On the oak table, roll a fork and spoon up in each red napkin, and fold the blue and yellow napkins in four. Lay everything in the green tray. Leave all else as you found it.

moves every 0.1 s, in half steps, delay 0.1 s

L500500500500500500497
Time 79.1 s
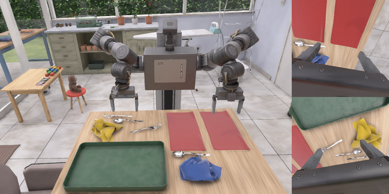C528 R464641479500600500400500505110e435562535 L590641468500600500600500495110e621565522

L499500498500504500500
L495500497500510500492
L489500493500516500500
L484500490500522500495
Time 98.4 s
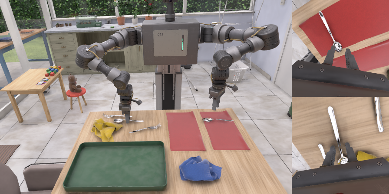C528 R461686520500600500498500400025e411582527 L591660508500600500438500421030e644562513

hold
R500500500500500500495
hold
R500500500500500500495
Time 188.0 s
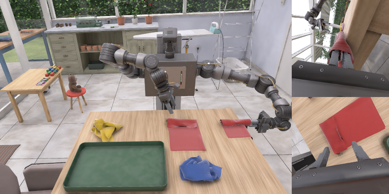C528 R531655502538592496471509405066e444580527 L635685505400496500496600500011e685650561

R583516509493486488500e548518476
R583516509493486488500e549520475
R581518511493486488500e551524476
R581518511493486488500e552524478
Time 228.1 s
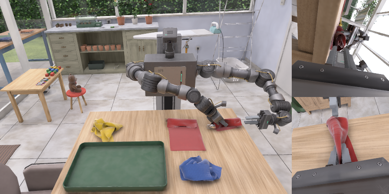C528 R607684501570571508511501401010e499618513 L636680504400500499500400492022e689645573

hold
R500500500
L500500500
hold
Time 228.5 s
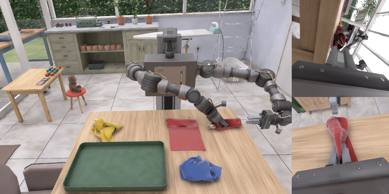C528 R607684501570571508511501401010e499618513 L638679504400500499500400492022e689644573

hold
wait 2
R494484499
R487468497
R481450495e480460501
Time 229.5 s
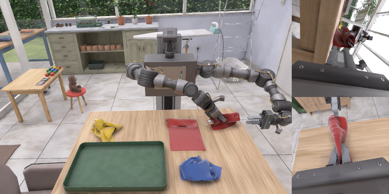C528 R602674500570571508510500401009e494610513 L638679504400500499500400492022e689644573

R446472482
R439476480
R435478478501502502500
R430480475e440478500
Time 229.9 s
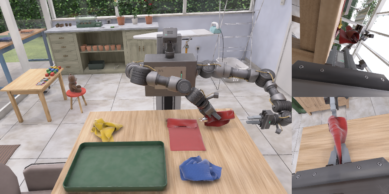C528 R592668497570571507509500400009e484606512 L638679504400500499500400492022e689644573

R427482475
R425484472498502501500
R423486470
R422488468
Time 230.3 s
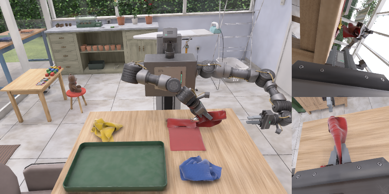C528 R579665491570571506508500400009e471603512 L638679504400500499500400492022e689644573

R423490470501502502500
R426494470e444490507
R426496470500504500500
R429496471
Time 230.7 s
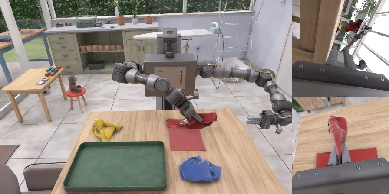C528 R564663485569572505507501400009e459601513 L638679504400500499500400492022e689644573

R430498469500502503500
R433500470500502503500
R433500470
R432500468500502500500
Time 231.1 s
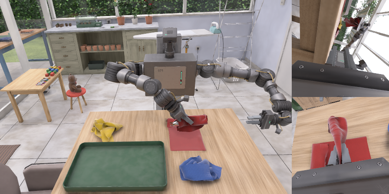C528 R550663479569572504505500400009e450601514 L638679504400500499500400492022e689644573

R431500466501502502500e466494512
R431502466500504503500
R432502465
R432502465
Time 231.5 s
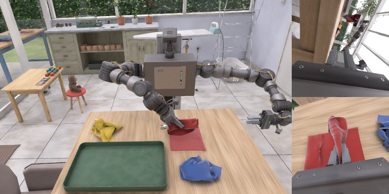C528 R537663472569573503503501400009e442601516 L638679504400500499500400492022e689644573

R432502465500502500500
R432502465501504502500
R432502465
R432502465500502503500
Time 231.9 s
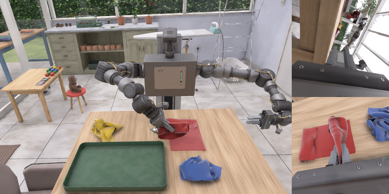C528 R523664465568573501501501400009e437602518 L638679504400500499500400492022e689644573

R434504467
R436504467498502501500
R439504467498504501500
R438506469
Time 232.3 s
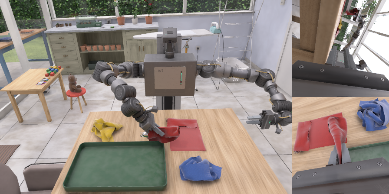C528 R510664458567574501500500400009e434602519 L638679504400500499500400492022e689644573

R439508470501502502500
R440518469
R445526471
R451534476
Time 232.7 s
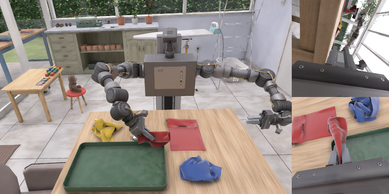C528 R497667451567574500499501400009e433605518 L638679504400500499500400492022e689644573

R458534480
R470528486
R478520489
R489510493
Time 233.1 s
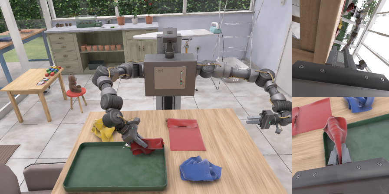C528 R490672447567574500499501400009e433609517 L638679504400500499500400492022e689644573

hold
hold
hold
R498504501
R498510501
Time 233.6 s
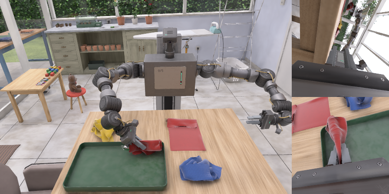C528 R489674446567574500499501400009e433610516 L638679504400500499500400492022e689644573

R498516504498500501500
R498518507
R496520508500500503500
R498522510
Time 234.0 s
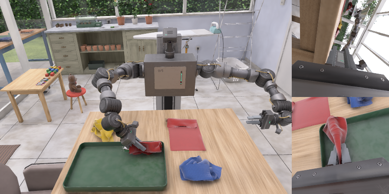C528 R488677447566575499499500400009e432611517 L638679504400500499500400492022e689644573

R499522511501500504500
R500522513e491496505
R500518513500500503500
R499514514500500503500
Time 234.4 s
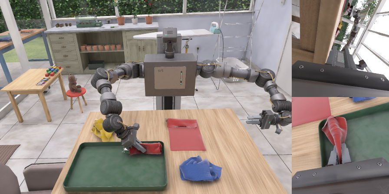C528 R488682450565576499499500400009e431611517 L638679504400500499500400492022e689644573

R499512511
R499510508
R498506504501500502500
hold
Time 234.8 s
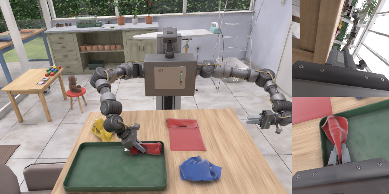C528 R488683451564577499499500400009e429611518 L638679504400500499500400492022e689644573

hold
hold
R500504500500500500510
R501504502500500500507
hold
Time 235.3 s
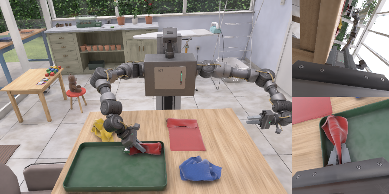C528 R488683451564577499498500400010e430611518 L638679504400500499500400492022e689644573

hold
hold
R499500498500500500497
R499500498500500500496
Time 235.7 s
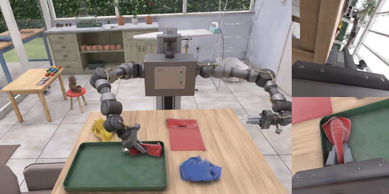C528 R488684451564577499498500400014e429611518 L638679504400500499500400492022e689644573

hold
R498500501501500502510
hold
R500500500500500500500
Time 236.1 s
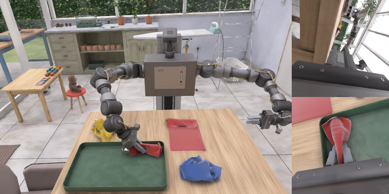C528 R488684451563577500498501400023e430611518 L638679504400500499500400492022e689644573

R500500500
R500500500500500500508
hold
R500500500500500500508
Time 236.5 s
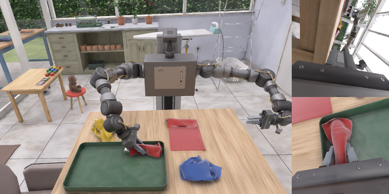C528 R488684451563577499498501400032e430611518 L638679504400500499500400492022e689644573

hold
hold
hold
hold
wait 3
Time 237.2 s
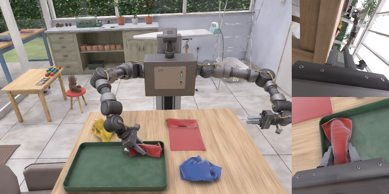C528 R488684451564577499498501400040e430611518 L638679504400500499500400492022e689644573

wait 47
R493490501500500500503
R486478501500500500506
R476464502
R471456503500500500505
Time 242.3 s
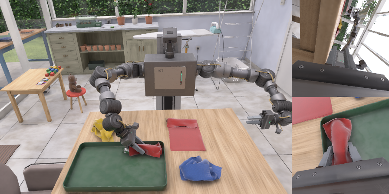C528 R486680452564577499498501400046e428609519 L638679504400500499500400492022e689644573

R468448503
R468444506500500500503
R468442508
R469444513
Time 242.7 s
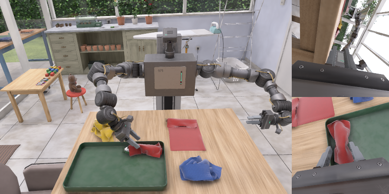C528 R480671452564577499498500400052e426604521 L638679504400500499500400492022e689644573

R475450513
R476456512500500500504
R482466510
R488474507
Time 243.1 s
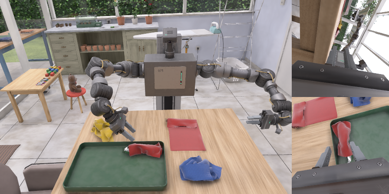C528 R475660455564577499498500400056e423597526 L638679504400500499500400492022e689644573

R495488504
hold
hold
L492482496504502499500
L481464493510502500505
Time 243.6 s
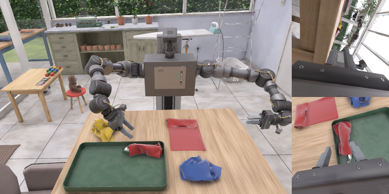C528 R474659455564577499498500400056e423596527 L638679504400500499500400492022e689644573

L467446486516504500500
L455442480523504499508
L441438473527506498500
L430442472532506497505
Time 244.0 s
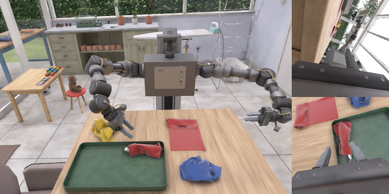C528 R474659455564577499498500400056e423597527 L632671501400500502500402482030e689643572

L426444473533508496500
L423446476536508493504
L424452477535508492500
L424458480535508492504
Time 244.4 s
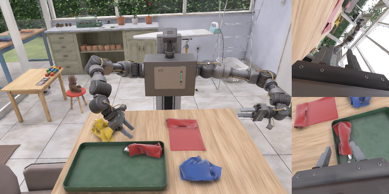C528 R474659455564577499498500400056e423597527 L618659496400502507496408460039e687643565

L423470483534510490500
L423478486534510488504
L423486491531510484500
L424492493530510483504
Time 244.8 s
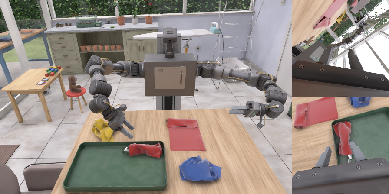C528 R474659455564577499498500400056e423596527 L603653492401506514487421440047e683645554

L427494496529508481500
L428496497529508479504
L430496503528508477500
L431498505528508477505
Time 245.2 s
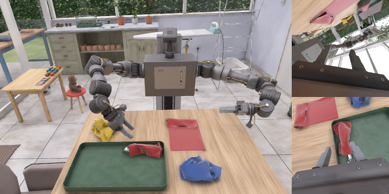C528 R474659455564577499498500400056e423596527 L587651491404515524472440425055e674643540

L434502505526506476500
L435506507524506472504
L441510510523506471500e458474452
L443512513520506471504e459470454
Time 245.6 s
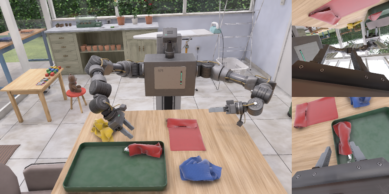C528 R474659455564577499498500400056e423596527 L575652491408525531461457418064e668641532

L448516512519504469500
L449518514517502468504
L453520513516500466500
L457520514513500466504
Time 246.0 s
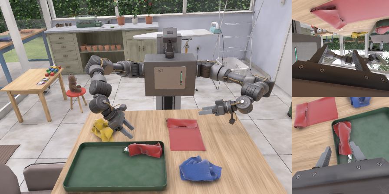C528 R474659455564577499498500400056e423597527 L565655494416538538452478415072e660636523

L463518515510500465500
L466520515509498464504
L470520514508496465500
L473520512506496464504e456458474
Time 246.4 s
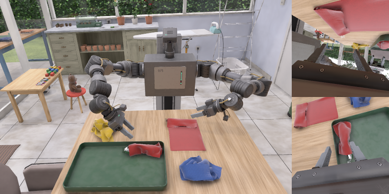C528 R474659455564577499498500400056e423597527 L557659496426554541450497414080e651630516

L478520511503494463500e461448481
L482518510501494463504e459440485
L486518509499492464500e461446488
L488518507498492466504e457448489
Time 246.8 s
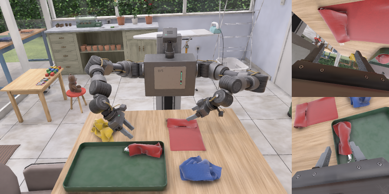C528 R474659455564577499498500400056e423597527 L552663499440569541454512412088e643621512

L490520503495490465500e457446492
L494520502492488465504e456444494
L497518500490488466500e457440499
L502518499490488466504e456444500
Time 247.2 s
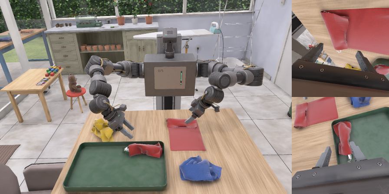C528 R474659455564577499498500400056e423596527 L550667499456582535464520409096e634611510

L503518495489486468500e456452500
L505516493487486469503e454454501
L506516492483486470500e455450506
L508516491481486471504e452450508
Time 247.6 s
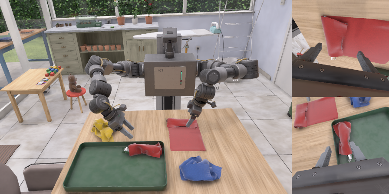C528 R474659455564577499498500400056e423596527 L551670499472593526477520405103e626601510

L508516488481486471500e453460505
L511516485481486474500e454470504
L510516487481486477500e458470506
L508518488482488481503e462470508
